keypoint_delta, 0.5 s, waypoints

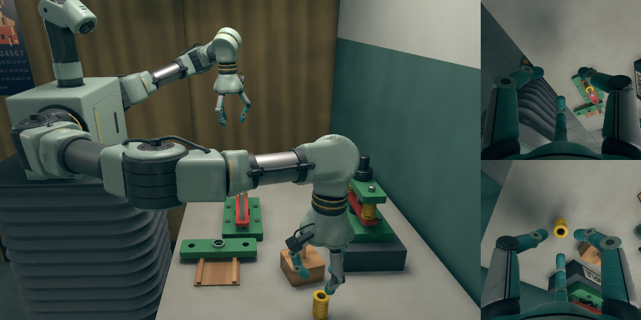R 144 462 534, -1 100 1, -19 -1 98, 48, tips 0 -32 146, 27 16 147, -28 16 146. L -43 317 1128, 1 100 0, 100 -1 0, 62, tips 0 39 146, 34 -19 146, -34 -20 147. Base. Camera 563, -1 38 92, 100 3 0

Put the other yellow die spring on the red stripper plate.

R501504501502499494500500503t500500500i500500500m500500500 L480458596498500524497499475t500501500i500500501m500500500 B500500500
